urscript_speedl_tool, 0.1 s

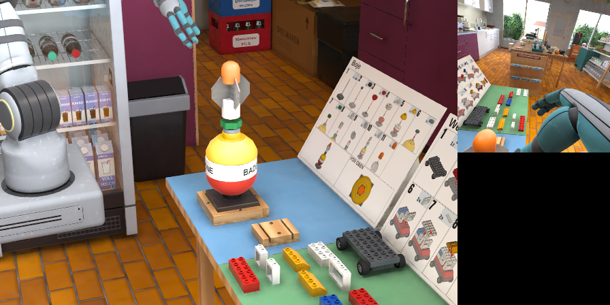R -79 391 1529, 57 82 -3, -4 -1 -100, 74, tips 13 -4 105, 18 83 106, 3 83 105. Base. Camera 805, -1 40 92, 100 1 0

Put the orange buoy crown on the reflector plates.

speedl(in_tool([0.000, 0.000, 0.000, 0.00, 0.00, 0.00]), a=5)
rq_move(18)
set_thumb([0.000, 0.000, 0.000])
set_index([0.000, 0.000, 0.000])
set_middle([0.000, 0.000, 0.000])
set_base([0.000, 0.000, 0.00])
